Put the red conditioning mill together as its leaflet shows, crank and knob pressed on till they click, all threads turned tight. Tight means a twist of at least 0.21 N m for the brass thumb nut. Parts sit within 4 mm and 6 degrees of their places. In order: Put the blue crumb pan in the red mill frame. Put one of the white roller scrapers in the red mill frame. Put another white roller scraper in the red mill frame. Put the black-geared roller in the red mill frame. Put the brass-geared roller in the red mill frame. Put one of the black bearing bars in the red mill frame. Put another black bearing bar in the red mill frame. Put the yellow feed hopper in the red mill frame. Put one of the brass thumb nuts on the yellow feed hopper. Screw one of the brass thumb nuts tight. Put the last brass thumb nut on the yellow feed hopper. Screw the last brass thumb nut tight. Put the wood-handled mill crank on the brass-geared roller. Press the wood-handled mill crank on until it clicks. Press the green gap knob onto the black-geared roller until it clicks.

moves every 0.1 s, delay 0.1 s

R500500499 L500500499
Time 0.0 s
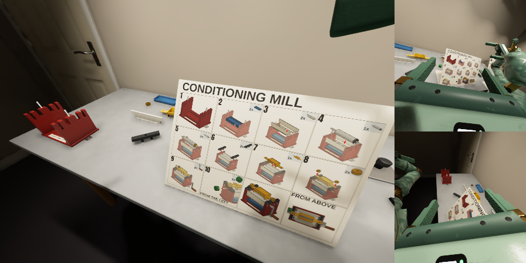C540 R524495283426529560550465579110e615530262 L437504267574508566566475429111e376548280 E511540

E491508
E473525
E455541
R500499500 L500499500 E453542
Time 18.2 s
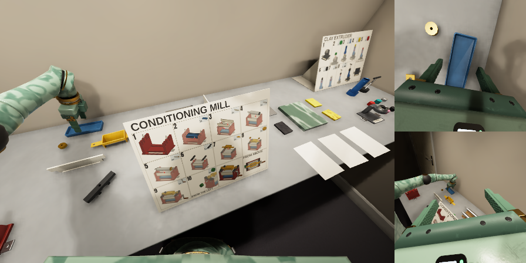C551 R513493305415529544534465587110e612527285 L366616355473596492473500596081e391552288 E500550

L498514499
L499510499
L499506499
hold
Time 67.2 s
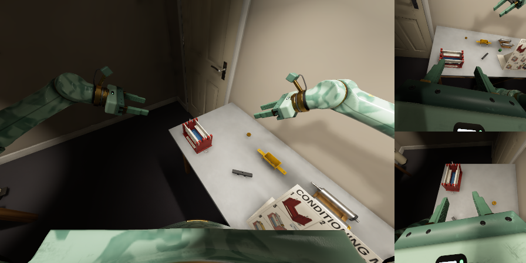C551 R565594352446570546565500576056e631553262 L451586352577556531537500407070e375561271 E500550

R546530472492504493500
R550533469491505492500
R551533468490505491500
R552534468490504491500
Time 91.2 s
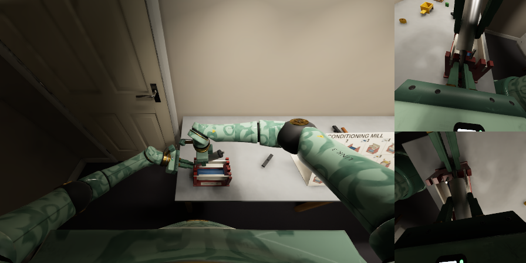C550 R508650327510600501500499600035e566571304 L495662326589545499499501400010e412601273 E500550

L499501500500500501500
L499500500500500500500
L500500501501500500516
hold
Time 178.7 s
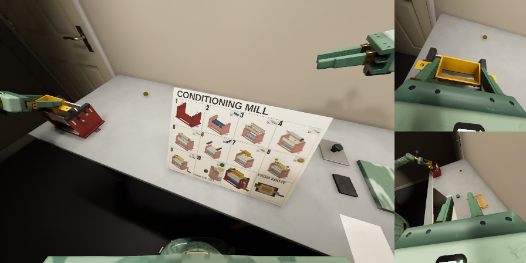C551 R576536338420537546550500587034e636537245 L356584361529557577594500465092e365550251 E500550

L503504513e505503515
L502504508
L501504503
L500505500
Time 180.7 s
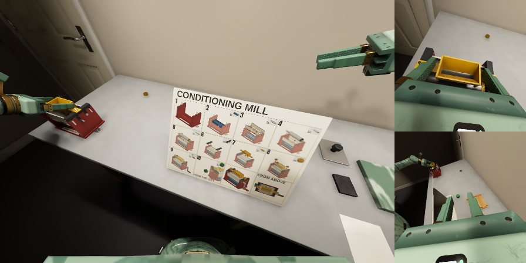C551 R577537338420538546550500587034e636537245 L357591366530556577593499464111e367553256 E500550

R516514496496497490500 L499484493
R526524493494495483500 L502476489500501500500
R534533491492494477500 L515475491500504500500
R540538490490493472500 L536482496500509500500
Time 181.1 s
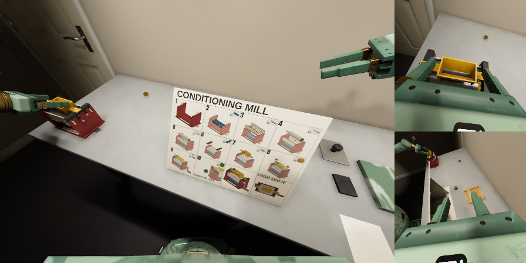C551 R585544336426555539545497589050e636537247 L357584362530556577593500464111e365549251 E500550

R542543490489492470500 L554490500500513500500
R540545491489492471500 L563495502500515500500
R534547491489492472500 L567497499500516500500
R529550492490493473500e497497510 L568499495500516499500
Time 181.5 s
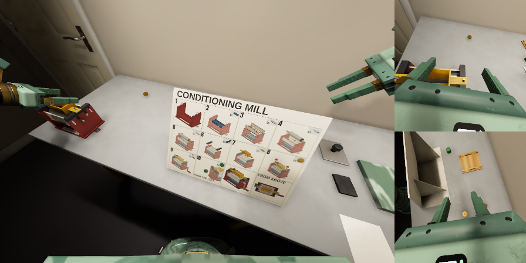C551 R601563332451585522533494594050e635536251 L380580362543557570585500447111e365549251 E500550

R522554493491493473500 L568501489500516499500
R517557495491493475500 L566502483500517499500
R511559496492494478500 L564504477500517500500
R507559497493495481500 L563506472500517500500
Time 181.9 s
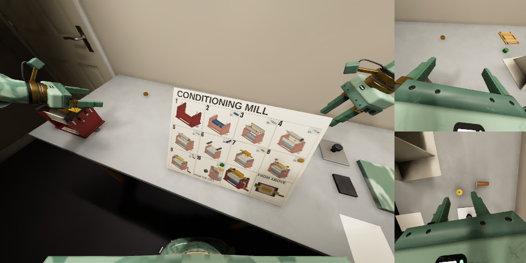C551 R610586330484598506522498598050e633537256 L408580356558556558570500429111e365550252 E500550

R504551498495497486500 L563507468500517499500
R501538499498498493500 L562507466500516499500
R500523499 L560507466500516499500
L556506467500515499500e503503508
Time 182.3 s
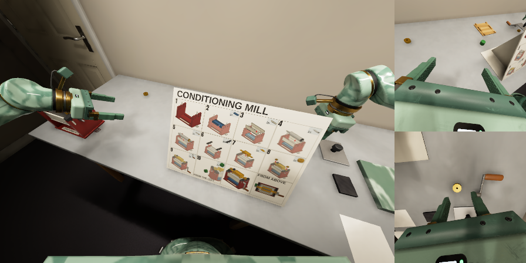C551 R611606329500600499518501598050e631541260 L434583343570556544552500415111e366552252 E500550

R500501499 L545505473500512500500
L530503482500509500500
L516501490
L506501496
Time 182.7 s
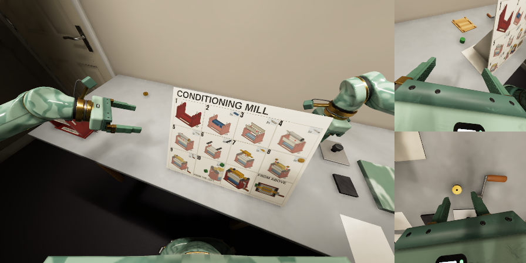C551 R611607329500600500518500598050e631541260 L450585333576556532539501408111e367553255 E500550

L502500499500501500500
hold
R500500500500500499500 L500499500
hold
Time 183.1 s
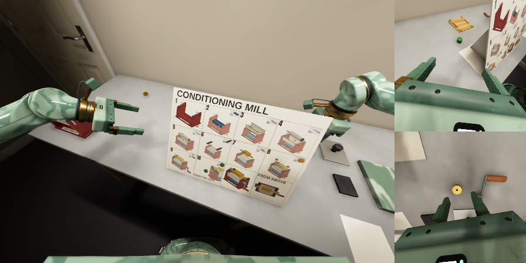C551 R611607329500600500518500598050e631541260 L451585332576556531538500407111e367553255 E500550

hold
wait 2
L499500499
hold
hold
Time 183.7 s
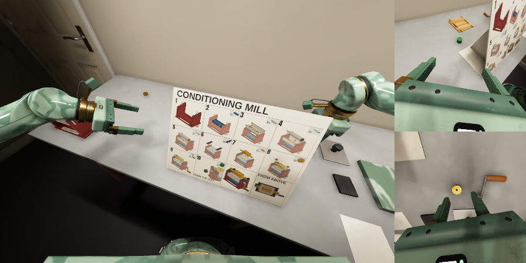C551 R611607329500600500518500598050e631541260 L450585332576556531538500407111e367553255 E500550

hold
R500503498500501500500
R500508497500503500500
R499515495500504501500
R499520494500505501500
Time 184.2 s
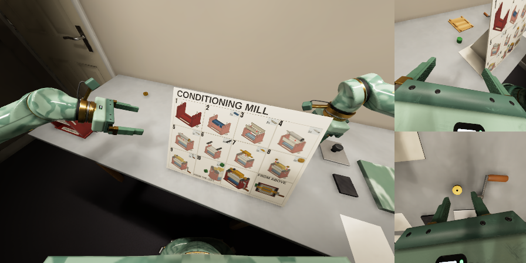C551 R611609328500600500520500598050e631543260 L450585332576556531538500407111e367553255 E500550

R499521495500504500500
R500518497501503500500
R500515498
R500513499
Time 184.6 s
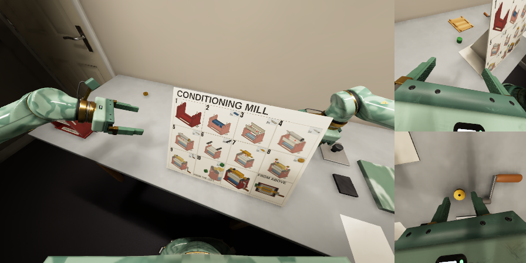C551 R611617327500600500525500597050e631545259 L450585332576556531538500407111e367553255 E500550

R500509500
R500505500
hold
R500500499
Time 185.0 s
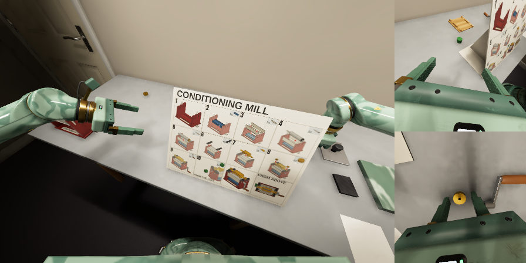C551 R611621327500600500525500597050e631546260 L450585332576556531538500407111e367553255 E500550

R500500499500500500460
R500500500500500500460
R499499500500500500462
hold
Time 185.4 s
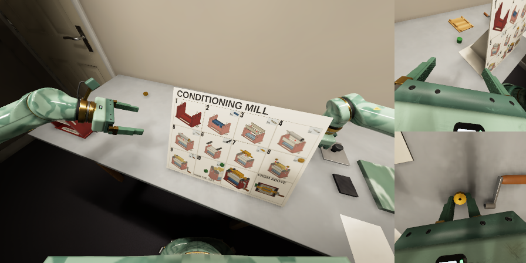C551 R611621327500600500525500597027e631546260 L450585332576556531538500407111e367553255 E500550

hold
hold
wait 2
R500495500 L487490502500498498500
R500489500 L472481506501497497500
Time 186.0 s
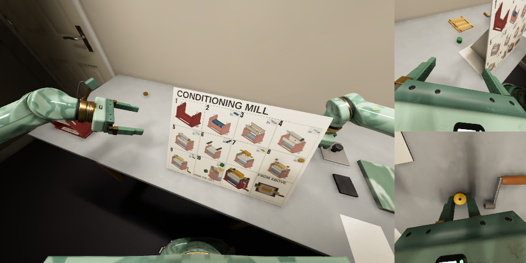C551 R611621327500600500525500597027e631546259 L449584332577556532539500408111e366552254 E500550

R499479501 L459473508502496496500
R496471503500499500500 L453469510503495495500
R490464511499498502500e496486510 L451467511503494494500
R483461519499497503500 L452467511502494494500
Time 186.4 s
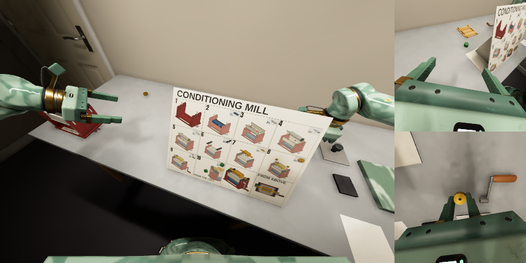C550 R609609329498600500524500597027e631542261 L430572337578549539545500411111e363547247 E500550

R477458526499495504500 L457471510502495495500
R474457530500494504500 L465477508502496497500
R473457531500494504500 L480486504501498498500
R474457531500495504500
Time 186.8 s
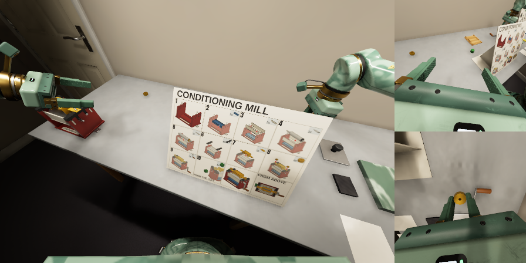C551 R599592341493600499516502599027e624536272 L416562340578544545550499413111e363545244 E500550

R473456531500495504500
R473456531500494503500
R474457531500493502500
R474457531500493502500
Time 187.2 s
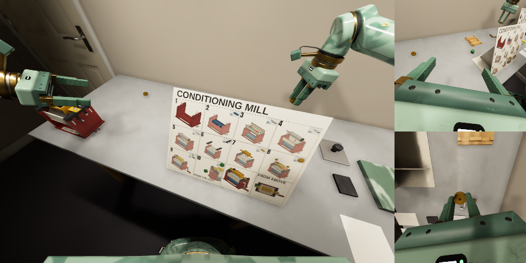C551 R588573354488599498507503600027e611527285 L416562341578544545550499413111e363545244 E500550

R474457531500494502500
R473459529501494501500
R471465522501494500500
R468474514501493500500
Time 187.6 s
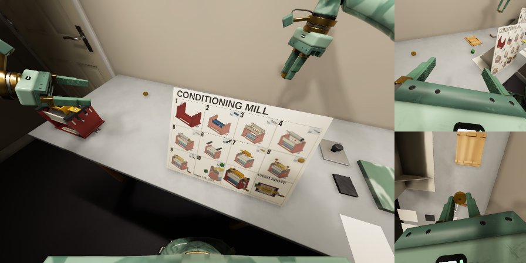C551 R576556366486599496498503600027e588518297 L416562340578544545550499413111e363545244 E500550

R463486502501493499500
R460498490501492498500
R457508480501492498500
R455514474502493497500
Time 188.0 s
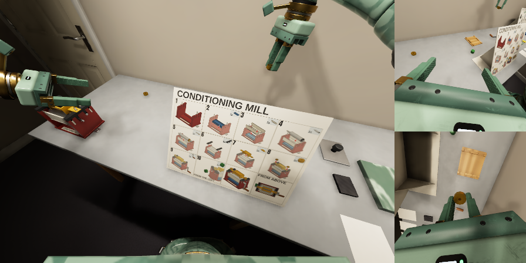C551 R559554363490599496486502599027e585515298 L416562341578544545550499413111e363545244 E500550

R453517471502493496500
R453517471502493496500
R457516473501494496500
R462514476501495496500
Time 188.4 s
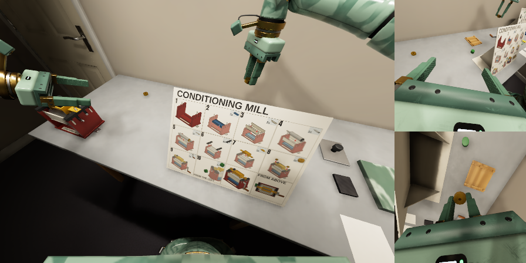C551 R540561352497600499477501597027e587518297 L416562340578544544550499413111e363545244 E500550

R472510483501496497500
R483506489
R493503495500499500500
R498501498
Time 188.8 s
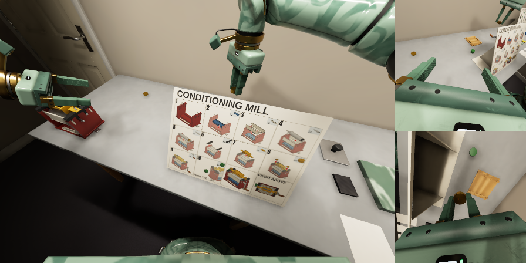C551 R531565347500600499473501596027e584519299 L416562340578544545550499413111e363545244 E500550

hold
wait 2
B502502502
B504504505
B506507508
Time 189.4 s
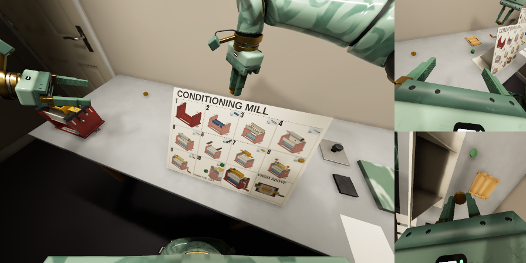C550 R531565347499600499473500596027e584519299 L416562341578544545550499413111e362545244 E500550

B507509511
B509511514
R500499499 B512513516
B514515518
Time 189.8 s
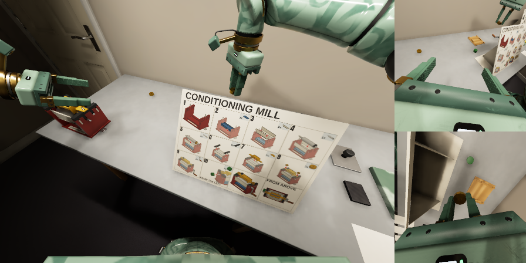C550 R531565347499600499473500596027e583519300 L416562341578544545550499413111e362545244 E500550

B515517521
B516520524
B518522526
B520523528
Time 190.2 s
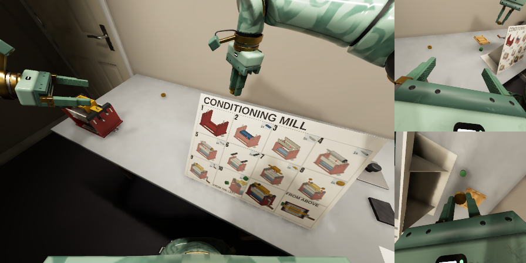C550 R531565347499600499473500596027e582519301 L416562341578544545550499413111e361545244 E500550

B521524529
B521525531
B522527532
B523528534
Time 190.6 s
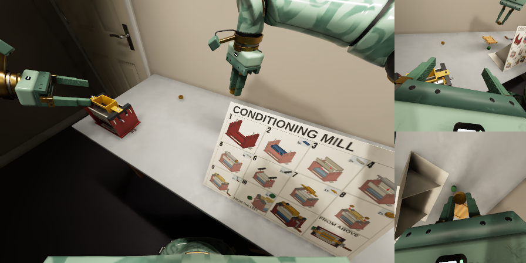C551 R531565347499600499473501596027e582519301 L416562340578544545550499413111e361545244 E500550

B524529535
B525529535
B525530535
B525530536
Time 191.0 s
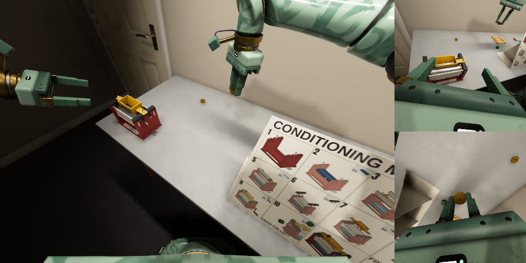C551 R531565347500600499473501596027e582519301 L416562340578544545550499413111e361545243 E500550

B525530536
B525530536
B525529535
B524529535
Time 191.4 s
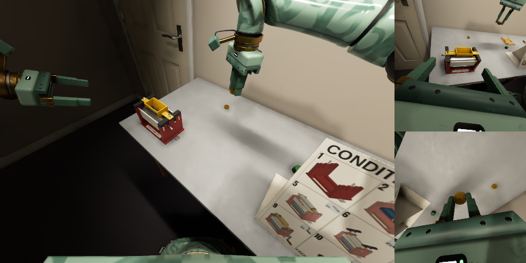C551 R531565347500600499473501596027e582519301 L416562340578544545550499413111e361545244 E500550

B524528534
B523527533
B522526532
B521525530
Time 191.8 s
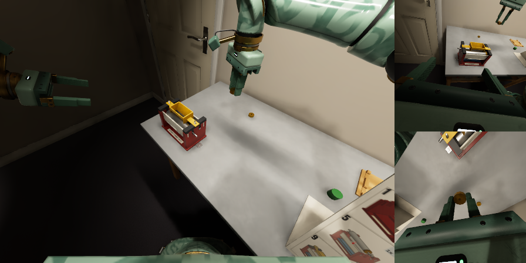C551 R531565347500600499473501596027e582519301 L416562340578544545550499413111e361545243 E500550

B520524529
B519522527
B517521524
B516519522
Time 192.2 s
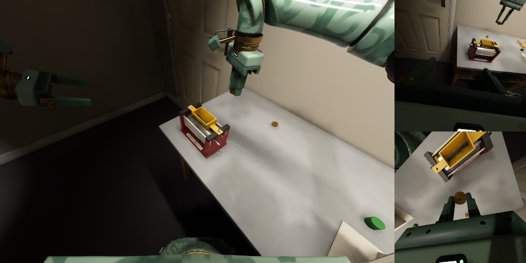C551 R531565347500600499473501596027e583519300 L416562340578544545550499413111e362545244 E500550

B514516520
B513514518
B511512515
B509510512
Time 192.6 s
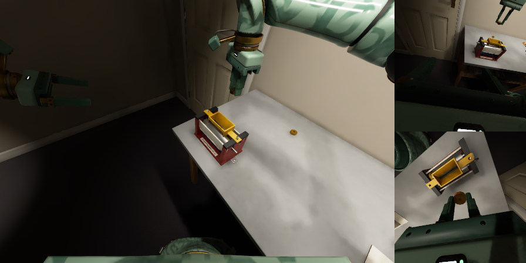C551 R531565347500600499473501596027e583519300 L416562340578544545550499413111e362545244 E500550

B506508510
B505506507
B503503504
hold
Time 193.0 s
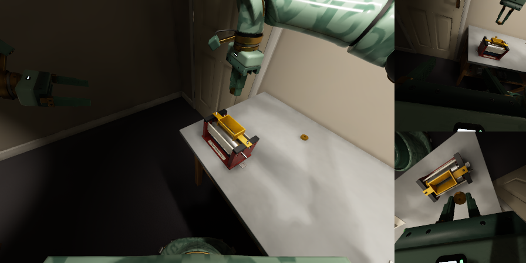C550 R531565347500600499473501596027e585519299 L416562341578544545550499413111e363545244 E500550

hold
hold
hold
hold
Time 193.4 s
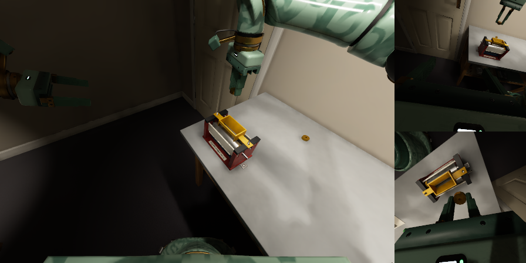C550 R531565347500600499473500596027e584519299 L416562341578544545550499413111e363545244 E500550

hold
R500504499
R498510500
R497521501
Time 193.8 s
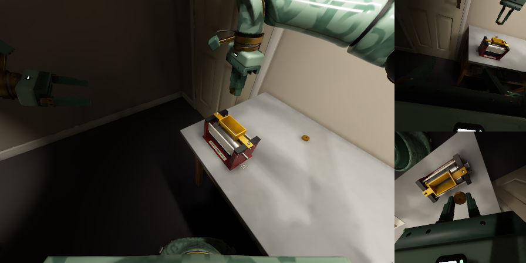C550 R531566347500600499473500596027e585520299 L416562341578544545550499413111e363545244 E500550

R496530501
R495534501
R495532501501500500500
R496524501
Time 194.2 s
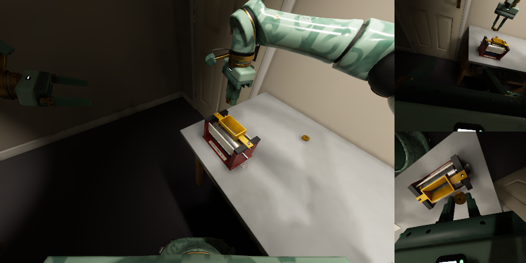C551 R529579348500600499473501596027e584528301 L416562340578544545550499413111e363545244 E500550

R498515500
R499506500
hold
hold
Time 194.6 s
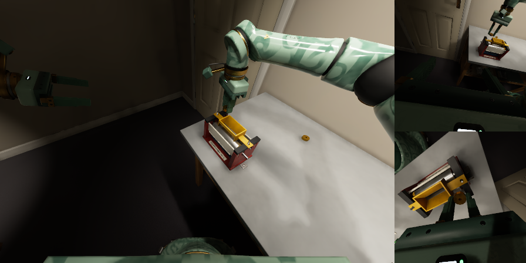C551 R528585348500600500473500596027e584530301 L416562340578544545550499413111e363545244 E500550

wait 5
R500500500
hold
hold
hold
R498499499
R496499500
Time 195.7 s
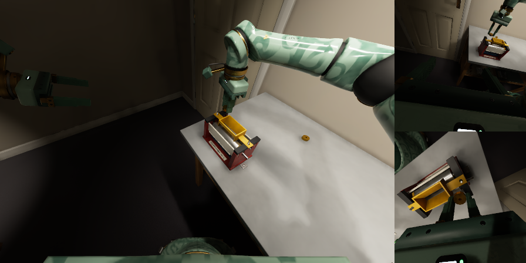C551 R528585348500600500473500596027e583530301 L416562340578544545550499413111e363545244 E500550

R492500500
R489501500
R486502500500499500500
R486502501
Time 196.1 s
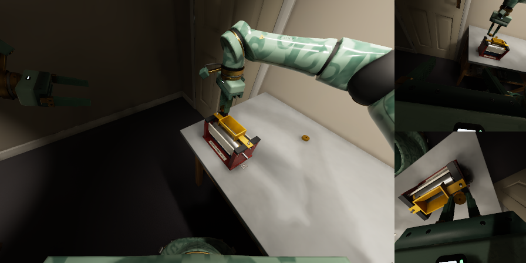C551 R524585349500600500473500596027e579530303 L416562340578544545550499413111e363545244 E500550

R488503500
R493503500501499500500
R497504500
R499505499
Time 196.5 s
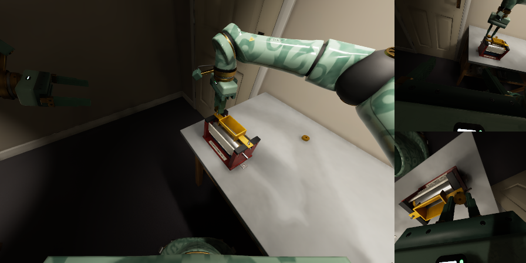C551 R520587349500600500471500596027e577531303 L416562340578544545550499413111e363545244 E500550

R500506499
R501506500
R500507500
R500504500
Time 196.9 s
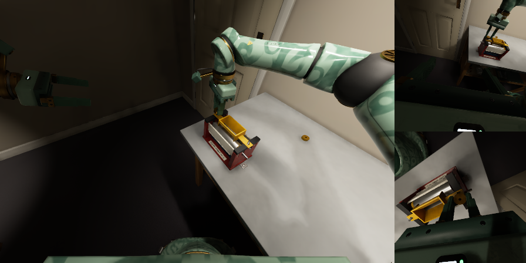C550 R520589349500600500471500596027e577533304 L416562341578544545550499413111e363545244 E500550

R499501500
hold
hold
R499501500500525500500
R499501500500549500500
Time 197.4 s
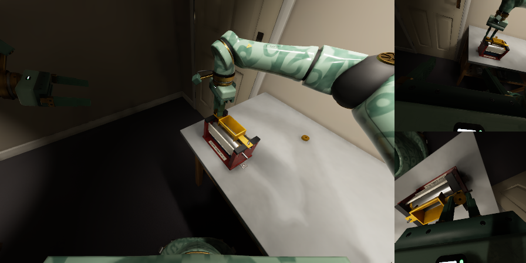C550 R520590349500600500475500597027e576533304 L416562341578544545550499413111e363545244 E500550

R499501500500560500500e500512501
R499501501500561500500
R499501501501561499500
R499501502501561499500
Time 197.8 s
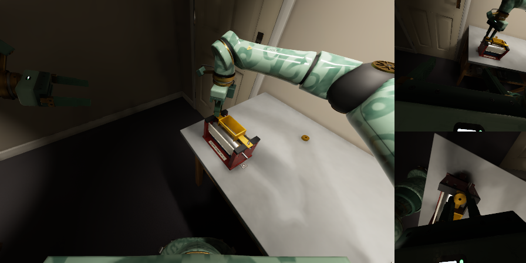C550 R520590349500600500557501582027e577537304 L416562341578544545550499413111e363545244 E500550

R499501502501561500500
R500501502501562500500
R500501503501562499500e498514500
R500501503501562499500
